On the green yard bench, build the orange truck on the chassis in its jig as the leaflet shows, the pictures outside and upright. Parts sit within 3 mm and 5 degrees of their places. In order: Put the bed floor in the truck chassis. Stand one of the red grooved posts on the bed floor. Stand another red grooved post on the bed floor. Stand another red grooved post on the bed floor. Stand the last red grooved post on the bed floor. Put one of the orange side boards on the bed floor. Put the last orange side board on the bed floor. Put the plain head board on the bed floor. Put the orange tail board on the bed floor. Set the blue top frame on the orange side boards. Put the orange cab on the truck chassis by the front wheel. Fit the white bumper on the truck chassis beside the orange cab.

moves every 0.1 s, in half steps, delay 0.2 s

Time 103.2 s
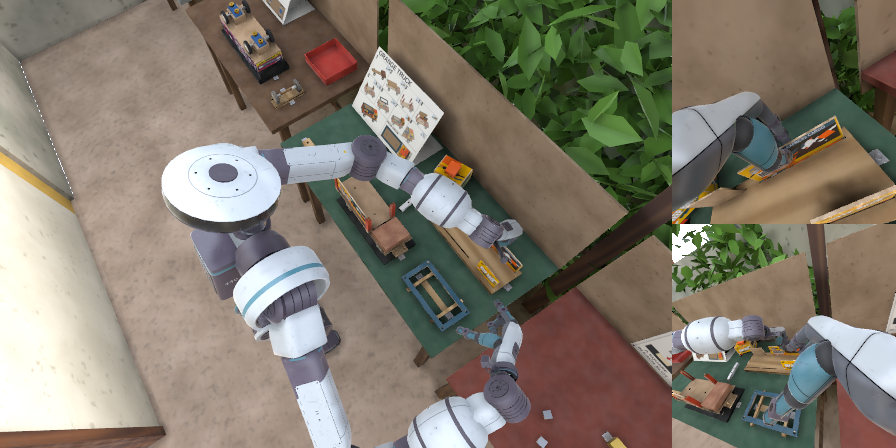C564 R573813322459565564584500554079t521490653i522625654m508554593e477815225 L615876404500600502416501446002t521454653i530432655m506432655e498800451

Lt501491497i499505498m500502499
Lt502485494i499508496m500503497
Lt502484494i499509496m500505497
Li500510497
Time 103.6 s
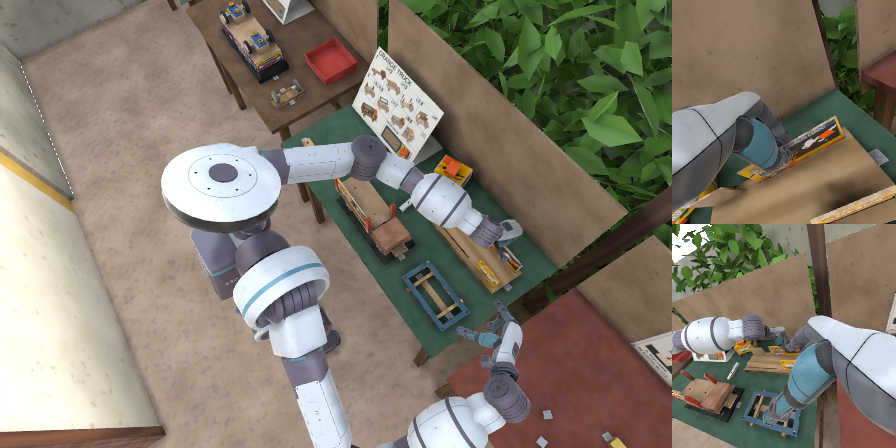C564 R573813322459565564584500554079t521490653i522625654m508554593e477815225 L615877404500600502416501446000t521452653i529433654m506433654e498800451

L500498500i500510496
L500488500i500510496
L500478500
L500470500
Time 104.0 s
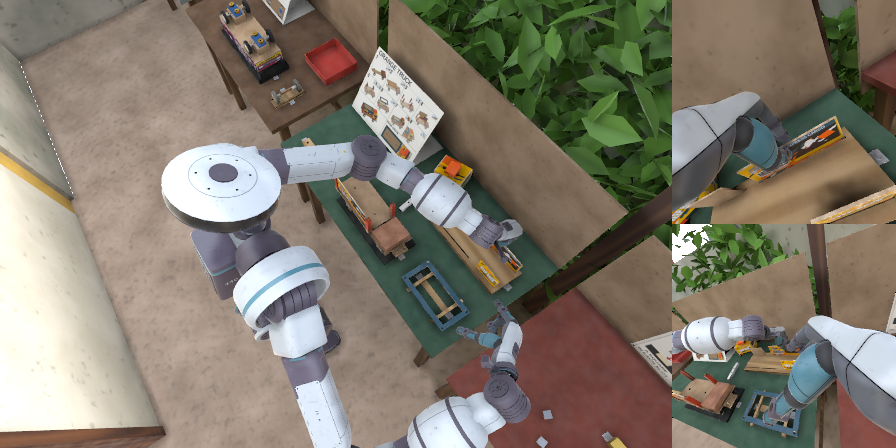C564 R573813322459565564584500554079t521490653i522625654m508554593e477815225 L615875404500600502416501446000t521452652i530434654m505433654e498800451

L500474500
L500484500
L500494500
hold
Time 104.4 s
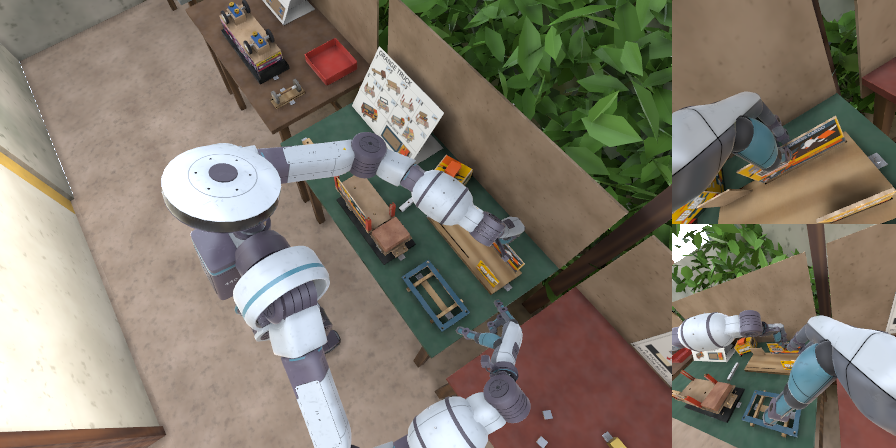C564 R573813322459565564584500554079t521490653i522625654m508554593e477815225 L615870404500600502416501446000t521452652i530434654m505433654e498798452

hold
L500482500
L496460501500504500500
L484438510500516500500e493468549
L470432517501530502500e482462578
